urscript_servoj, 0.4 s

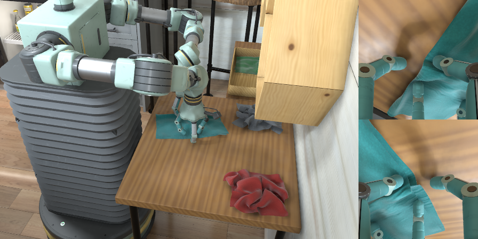R joints 100 16 -122 101 -106 71 15, 466 -59 14, 0 0 -100, -68 -73 0, 44, tips 0 -33 145, 25 14 144, -24 14 144. L joints 77 26 -91 112 -138 106 41, 422 70 14, 1 -1 -100, 97 -22 1, 44, tips 0 33 145, 24 -14 144, -24 -14 144. Torso joints 261. Base. Camera 621 -1022 846, -16 77 -62, 98 21 0
servoj([1.7373, 0.2800, -2.1233, 1.7670, -1.8456, 1.2331, 0.2627]) # right
rq_move(176) # right
set_thumb([0.000, -0.033, 0.145]) # right
set_index([0.025, 0.014, 0.144]) # right
set_middle([-0.024, 0.014, 0.144]) # right
servoj([1.3433, 0.4461, -1.5932, 1.9624, -2.4057, 1.8565, 0.7086]) # left
rq_move(177) # left
set_thumb([0.000, 0.033, 0.145]) # left
set_index([0.024, -0.014, 0.144]) # left
set_middle([-0.024, -0.014, 0.144]) # left
set_torso([0.261])
set_base([0.000, 0.000, 0.0000])

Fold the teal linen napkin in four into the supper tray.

servoj([1.7337, 0.2751, -2.1227, 1.7685, -1.8489, 1.2328, 0.2707]) # right
rq_move(194) # right
set_thumb([0.000, -0.026, 0.145]) # right
set_index([0.021, 0.012, 0.144]) # right
set_middle([-0.021, 0.012, 0.144]) # right
servoj([1.3442, 0.4383, -1.5951, 1.9538, -2.4032, 1.8594, 0.7075]) # left
rq_move(193) # left
set_thumb([0.000, 0.027, 0.144]) # left
set_index([0.022, -0.012, 0.145]) # left
set_middle([-0.021, -0.012, 0.145]) # left
set_base([0.000, 0.000, -0.0003])
